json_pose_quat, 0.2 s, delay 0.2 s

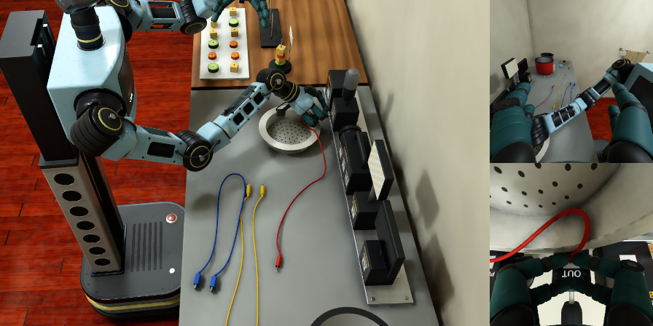R 681 2 917, 77 -5 -64, 7 100 0, 2, tips 19 -10 109, 19 8 109, -19 5 109, -19 -5 109. L 431 67 1239, -18 -96 -22, -98 16 11, 112, tips 19 66 131, 19 -66 131, -19 -66 131, -19 66 131. Base. Camera 332 -1041 1981, 6 63 -77, 99 -10 0
{"right": {"position": [0.681, 0.002, 0.917], "rotation": [0.425, 0.030, 0.904, -0.016], "gripper": 0.002, "thumb": [0.019, -0.010, 0.109], "index": [0.019, 0.008, 0.109], "middle": [-0.019, 0.005, 0.109], "ring": [-0.019, -0.005, 0.109]}, "left": {"position": [0.431, 0.067, 1.239], "rotation": [0.503, 0.531, -0.571, 0.373], "gripper": 0.112, "thumb": [0.019, 0.066, 0.131], "index": [0.019, -0.066, 0.131], "middle": [-0.019, -0.066, 0.131], "ring": [-0.019, 0.066, 0.131]}, "base": [0.000, 0.000, 0.000]}

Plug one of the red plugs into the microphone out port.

{"right": {"position": [0.687, 0.002, 0.917], "rotation": [0.426, 0.030, 0.904, -0.015], "gripper": 0.000, "thumb": [0.019, -0.001, 0.102], "index": [0.019, -0.006, 0.097], "middle": [-0.019, -0.009, 0.097], "ring": [-0.019, 0.009, 0.097]}, "left": {"rotation": [0.502, 0.532, -0.571, 0.372]}}
